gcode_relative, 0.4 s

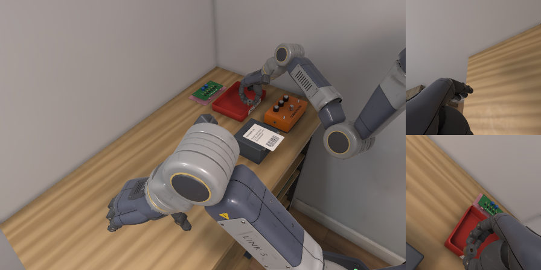R 468 -443 93, -1 0 -100, 95 -31 -1, 17, tips 15 32 124, 24 64 125, 6 65 125, -10 43 56, -22 42 51. L 553 154 277, 0 0 -100, -100 0 0, 96, tips 15 12 123, 21 -106 124, 4 -106 125, -13 -107 122, -28 -104 102. Base. Camera 375 325 697, 26 -66 -71, -96 -28 -9

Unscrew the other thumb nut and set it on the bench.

T1 G91 G1 X87.7 Y38.1 Z-11.5 A0.1 B-0.5 C-3.9 S2.7
T1 M100 (thumb) 0.5 -1.9 0.2
T1 M100 (index) -0.2 1.2 0.1
